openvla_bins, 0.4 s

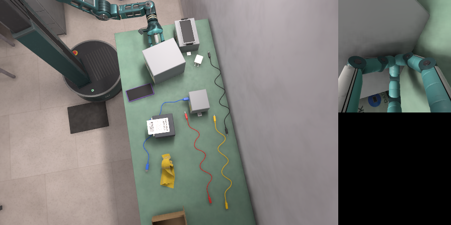R -63 -365 1298, 18 91 38, -11 -36 92, 0, tips 0 -7 145, 7 4 149, -6 3 148. Base. Camera 1253, 0 -19 -98

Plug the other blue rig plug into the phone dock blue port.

131 144 124 126 128 129 85 128 157 107 95 109 90 161 109 90 128 128 128
